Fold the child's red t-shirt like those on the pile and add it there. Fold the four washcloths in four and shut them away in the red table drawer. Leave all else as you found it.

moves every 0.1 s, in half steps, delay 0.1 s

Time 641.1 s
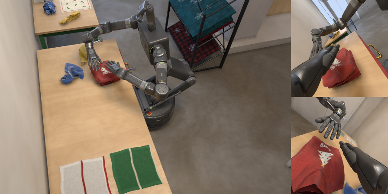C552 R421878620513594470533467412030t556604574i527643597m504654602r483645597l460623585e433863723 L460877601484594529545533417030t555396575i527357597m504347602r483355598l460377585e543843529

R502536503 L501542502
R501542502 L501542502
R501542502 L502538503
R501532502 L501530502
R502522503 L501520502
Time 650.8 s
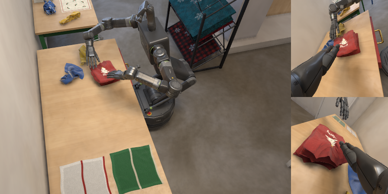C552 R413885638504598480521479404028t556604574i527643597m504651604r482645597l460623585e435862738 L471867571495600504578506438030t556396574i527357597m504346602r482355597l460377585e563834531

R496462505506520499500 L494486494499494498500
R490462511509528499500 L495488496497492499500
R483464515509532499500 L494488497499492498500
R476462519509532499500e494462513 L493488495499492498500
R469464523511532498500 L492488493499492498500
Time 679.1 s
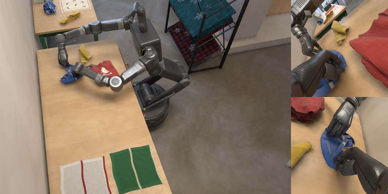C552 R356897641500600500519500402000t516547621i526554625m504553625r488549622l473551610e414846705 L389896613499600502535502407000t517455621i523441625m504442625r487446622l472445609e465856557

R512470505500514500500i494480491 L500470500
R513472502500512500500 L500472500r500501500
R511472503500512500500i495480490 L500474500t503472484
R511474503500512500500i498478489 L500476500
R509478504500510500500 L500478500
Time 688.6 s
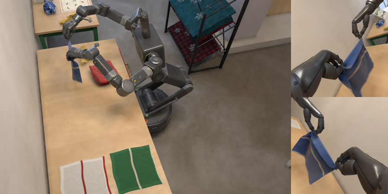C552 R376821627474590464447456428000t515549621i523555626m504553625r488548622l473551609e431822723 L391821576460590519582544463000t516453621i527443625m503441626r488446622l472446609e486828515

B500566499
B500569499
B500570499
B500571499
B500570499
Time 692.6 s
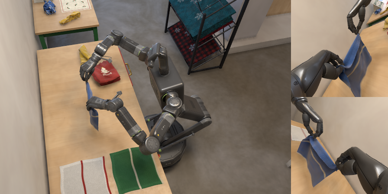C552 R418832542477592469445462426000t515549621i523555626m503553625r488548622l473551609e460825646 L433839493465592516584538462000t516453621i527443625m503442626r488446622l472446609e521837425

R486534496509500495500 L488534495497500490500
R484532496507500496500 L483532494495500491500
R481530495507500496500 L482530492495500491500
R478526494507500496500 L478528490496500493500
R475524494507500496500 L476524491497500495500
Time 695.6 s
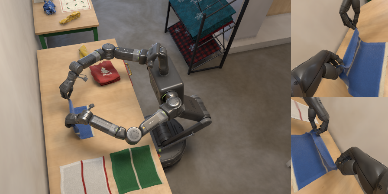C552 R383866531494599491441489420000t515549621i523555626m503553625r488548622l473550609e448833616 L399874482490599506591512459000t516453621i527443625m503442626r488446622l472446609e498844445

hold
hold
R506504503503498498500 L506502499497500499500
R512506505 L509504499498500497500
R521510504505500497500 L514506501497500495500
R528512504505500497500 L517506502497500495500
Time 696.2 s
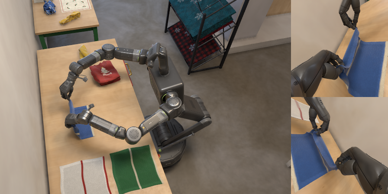C552 R384867531494599492441490420000t515549621i523555626m503553625r488548622l473550609e448833615 L399874482490599505591511459000t516453621i527443625m503442626r488446622l472446609e498844445

R531516505507500496500 L518508503496500493500e502494496
R529516506 L518510503496500493500
R527518507505500497500 L519510505
R528518509505500497500 L519510505497500495500
R528520509505500497500e502500511 L521514504
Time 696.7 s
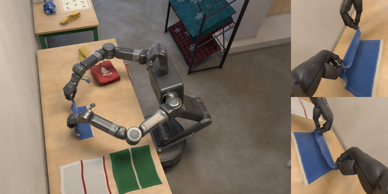C552 R391871532497600496441495420000t516549621i523555626m503553625r488548622l473550609e448834619 L403876483495600502591506459000t516453621i527443625m503442626r488446622l472446609e499843444

R527520510505498497500 L519514505497500495500
R524520509 L518516503
R524522509503500498500 L516514504497500495500
R524522509503500498500 L518516503
R523522507505500497500 L518516503498500497500
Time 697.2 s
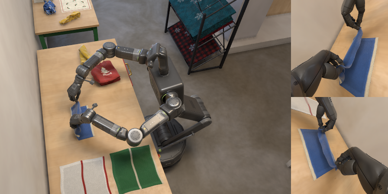C552 R397876534499600499441498420000t516549621i523555626m503553625r488548622l473550609e449835623 L407880485498600501591502459000t516453621i527443625m503442626r488446622l472446609e501844443

R523522507 L517518502498500497500
R523524507505500497500 L515518503499500494500
R521524508 L515518503499500494500
R518526508504500495500 L516518504497500495500
R518528508 L515518503
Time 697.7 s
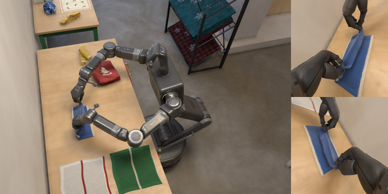C552 R402882535501600501441502420000t516549621i523555626m503553625r488548622l473550609e450837625 L411884486502600500591498459000t516453621i527443625m503442626r488446622l472446609e502846442

R518526508505500497500 L513518502498500497500
R516522507 L512516500498500497500
R510516506503498498500 L509512499498500497500
R506510503 L506506499
R502504503502500499500
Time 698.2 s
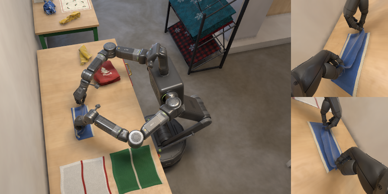C552 R405888536503600504441505419000t516549621i523555626m503553625r488548622l473550609e450839626 L413888487504600498591496459000t516453621i527443625m503442626r488446622l472446609e502847441

hold
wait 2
R505498501 L506500499499500498500
R508498502502500499500 L511500498498500497500
R512498505503500498500 L518500499496500493500
R513500506505500497500 L522498499495500491500
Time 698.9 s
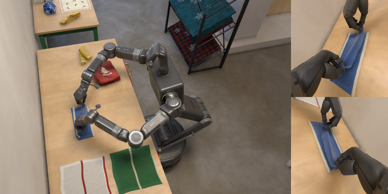C552 R406888536503600504441505420000t516549621i523555626m503553625r488548622l473550609e450839626 L414888487505600498591495459000t516453621i527443625m503442626r488446622l472446609e502847441

R515500505505498497500 L523498500495500491500
R514500504505498497500e499490494 L523498500496498493500
R514498504505500497500 L520498498496498493500
R511498503 L515498498
L510500497498500497500
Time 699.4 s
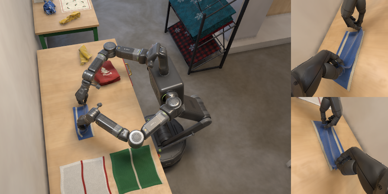C552 R409888537506600507441509420000t516549621i523555626m503553625r488548622l473550609e450838626 L419888487511599495590488459000t516453621i527443625m503442626r488446622l472446609e503846441

R502500503
hold
hold
R502502503 L502502496
R500506504499498503500 L502508496499500503500
R499512503498498504500 L500514496500500504500
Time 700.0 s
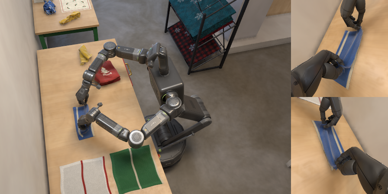C552 R409888537506600508441510420000t516549621i523555626m503553625r488548622l473550609e450838626 L420888488512599495590487459000t516453621i527443625m503442626r488446622l472446609e503846441

R498514504496500505500 L497518495501500506500
R499516503495500503500 L497518495502500508500
R498518504495500503500 L495518496503500510500
R494516501494500506500 L494516494503500510500
R494516501494500506500 L493514495503500510500
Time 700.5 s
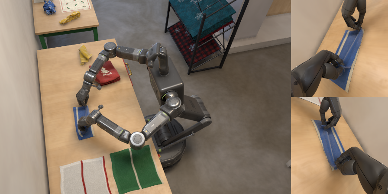C552 R409892537503600503441504420000t516549621i523555626m503553625r488548622l473550609e451841628 L418892487505600498591494459000t516453621i527443625m503442626r488446622l472446609e505850439

R494512501 L493512495503500510500
R496510500497500502500 L493508495504498507500
hold
L501500497501500502500
L502500499
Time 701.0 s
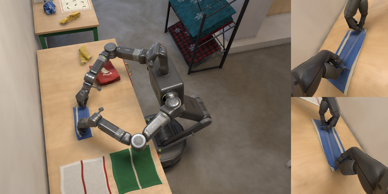C552 R407895536500600500440500420000t516549621i523555626m503553625r488548622l473550609e451843629 L416894487500600501591500459000t516453621i527443625m503442626r488446622l472446609e506852438

hold
hold
R501492502 L502492499e497490499
R501482502 L502482499
R498468501 L499470498
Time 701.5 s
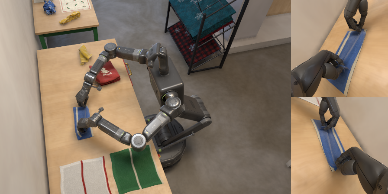C552 R407894536500600500440500420000t516549621i523555626m503553625r488548622l473550609e451843629 L416894487500600501591501459000t516453621i527443625m503442626r488446622l472446609e506851438

R497460502 L499464498
R496456500 L496462498
R495458499 L496464498
R492460498 L494468497
R486458496 L491468496
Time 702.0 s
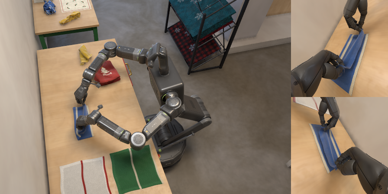C552 R406885536500600500440500420000t516549621i523555626m503553625r488548622l473550609e451839628 L415886487500600501591500459000t516453621i527443625m503442626r488446622l472446609e505848438

R484460496e494478482 L487470494
R478462494 L483474491
R474464492 L481476491
R472468491 L479478492
R470470492 L479482492
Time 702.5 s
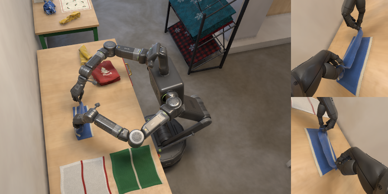C552 R400876534500600500440500420000t516549621i523555626m503553625r488548622l473550609e449834623 L410879485500600501591500459000t516453621i527443625m503442626r488446622l472446609e502844441

R470474492499500503500 L479486492499500503500
R470476492498500504500 L479486492500500504500
R469480490496500505500 L478488490501500506500
R466480490494498506500 L476488491501500506500
R464482491 L476490491501500506500
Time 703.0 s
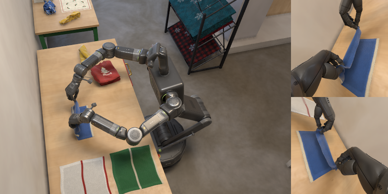C552 R393871532498600498440497420000t516549621i523555626m503553625r488548622l473550609e449833619 L405877483497600501591503459000t516453621i527443625m503442626r488446622l472446609e500843444

R462484490495500503500 L475490489503498505500
R463488489495500503500 L475492489503498505500
R469492490496500505500 L479496492501500506500
R475494494498500504500 L484498493
L493498495
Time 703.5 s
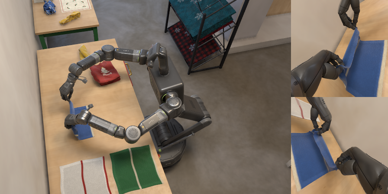C552 R383868529495600494441492420000t516549621i523555626m503553625r488548622l473550609e447834612 L398875481492600503591508459000t516453621i527443625m503442626r488446622l472446609e497843447

R497496499498500501500 L499496498501500502500
hold
L503498501
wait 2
R507500505502500499500 L507498500499500498500
R515502505 L512500505498500497500
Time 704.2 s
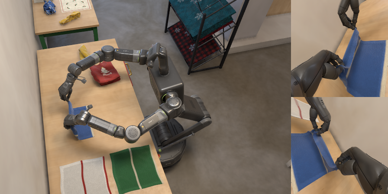C552 R382868528495600493441491420000t516549621i523555626m503553625r488548622l473550609e447834612 L397875481492600504591509459000t516453621i527443625m503442626r488446622l472446609e497843447

R523506507505500497500e502494511 L517502506497498495500
R528508509505500497500 L522504506497498495500e503494494
R531508510507500496500 L525504506496500493500
R531510510507500496500 L525506506496500493500
R529512511507500496500 L523508507498500492500
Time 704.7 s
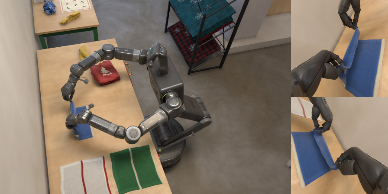C552 R387870530497600496441495419000t516549621i523555626m503553625r488548622l473550609e448833615 L401876482496600502591505459000t516453621i527443625m503442626r488446622l472446609e498842446

R528514509504500495500 L522510506499500494500
R528516509502500496500 L522510506
R529518511 L522512506
R529518511 L522512506
R528518509 L522512506
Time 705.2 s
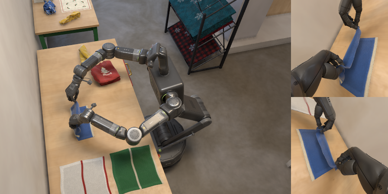C552 R395875532500600500441500419000t516549621i523555626m503553625r488548622l473550609e449834620 L407879484500600501591500459000t516453621i527443625m503442626r488446622l472446609e500844443

R527520510 L522512506
R526522508 L521514504
R524522509 L519516505
R523522507502500499500 L518516503499500498500
R520524507503500498500 L518516503498500497500
